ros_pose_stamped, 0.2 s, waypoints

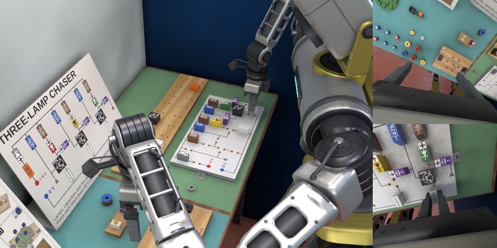R 164 -432 815, 0 0 -100, -25 -97 0, 15. L 408 206 1006, 0 0 -100, 0 -100 0, 110. Base. Camera 256 757 1704, 8 -77 -64, -99 -12 1
right_pose: {position: {x: 0.1640, y: -0.4324, z: 0.8152}, orientation: {x: 0.992, y: -0.126, z: 0.000, w: 0.001}}
right_gripper: {position: 0.0149}
left_pose: {position: {x: 0.4079, y: 0.2059, z: 1.0064}, orientation: {x: 1.000, y: 0.000, z: 0.000, w: 0.000}}
left_gripper: {position: 0.1100}
base: {forward: 0.0000, left: 0.0000, turn_left: 0.000}

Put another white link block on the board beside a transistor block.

right_pose: {position: {x: 0.1641, y: -0.4334, z: 0.8132}, orientation: {x: 0.992, y: -0.126, z: 0.000, w: 0.001}}
right_gripper: {position: 0.0000}
left_pose: {position: {x: 0.4079, y: 0.2058, z: 1.0064}, orientation: {x: 1.000, y: 0.000, z: 0.000, w: 0.000}}
